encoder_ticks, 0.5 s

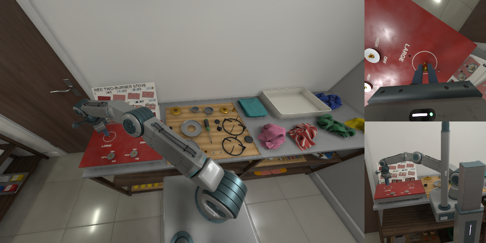R joints -47 70 26 40 -25 73 -61, 468 583 115, 0 1 -100, 82 57 0, 13. Torso joints 553. Base. Camera 0 143 758, 63 -6 -78, -9 -100 0
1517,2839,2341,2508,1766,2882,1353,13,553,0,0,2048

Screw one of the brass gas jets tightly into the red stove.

1517,2843,2341,2508,1766,2878,1353,0,553,0,0,2048
